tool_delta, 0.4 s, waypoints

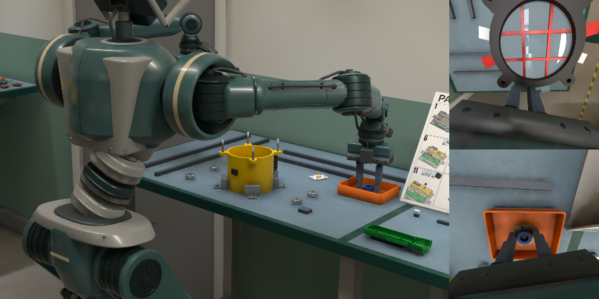R 379 636 1843, 0 100 0, 90 0 -44, 35. L -95 459 2155, 0 100 1, -83 0 -56, 15. Base. Camera 659, 0 28 96, 100 -1 0

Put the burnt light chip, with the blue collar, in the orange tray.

R500500510500500500497 L500500500500500500486 B500500500
